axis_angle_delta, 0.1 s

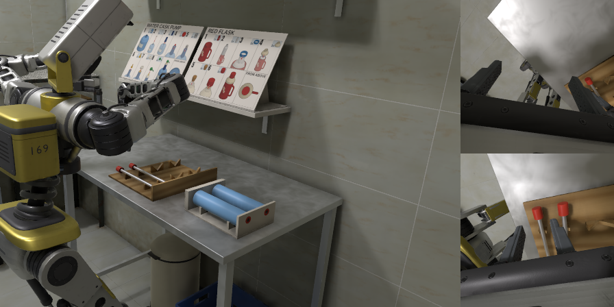R 334 146 108, -16 1 -99, 98 -6 -16, 42. L 320 370 214, 0 0 -100, 55 -84 0, 110. Base. Camera -499 -1061 573, 73 61 -31, 65 -76 6

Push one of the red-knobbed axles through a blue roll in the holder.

right position: -0.1 -0.1 -1.1; rotation: 0.62 -0.77 -0.13 0.1
left position: 0.0 0.0 0.0
